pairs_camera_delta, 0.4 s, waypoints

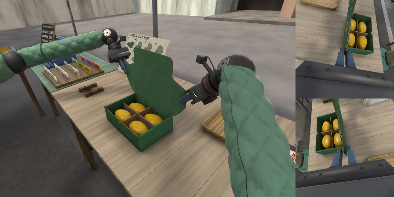R 132 3 598, -43 33 84, 75 -39 53, 16. L -104 -139 845, 46 88 -11, -80 36 -49, 6. Base. Camera 513, -5 -84 -53

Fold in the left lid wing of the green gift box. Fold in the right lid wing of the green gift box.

R: position x=+0 y=+0 z=+0 grip=-8 | L: position x=+0 y=+0 z=+0 grip=-5 | base forward=+0 left=+0 turn_left=+0.0
